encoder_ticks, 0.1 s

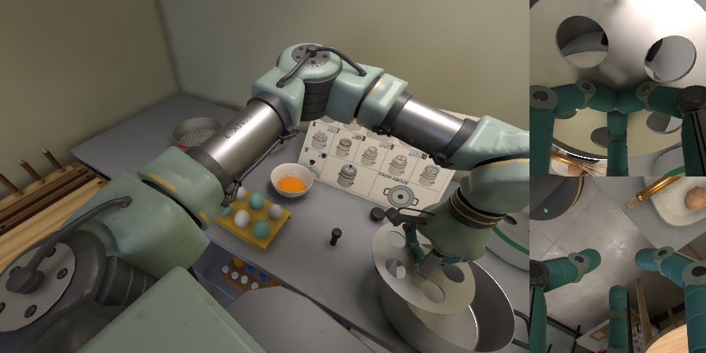R joints 134 70 -121 127 -108 111 -97, 351 -348 217, 0 0 -100, 41 -91 0, 36, tips 0 -26 146, 22 13 147, -22 13 147. L joints 101 7 -98 99 -110 98 119, 432 -42 146, 0 1 -100, 52 85 0, 0, tips 0 6 131, 8 -5 132, -8 -5 132. Torso joints 378. Base. Head 40 44. Camera 89 50 566, 55 46 -70, 64 -77 0
3572,2846,674,3495,817,3306,945,36,0,-26,146,22,13,147,-22,13,147,3201,2133,930,3179,796,3168,3400,0,0,6,131,8,-5,132,-8,-5,132,378,0,0,2048,2503,2549

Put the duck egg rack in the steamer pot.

3572,2846,675,3495,818,3306,946,35,0,-25,146,22,13,146,-22,13,146,3188,2031,928,3054,799,3164,3367,8,0,-6,121,-14,5,111,14,4,111,378,0,0,2048,2502,2549
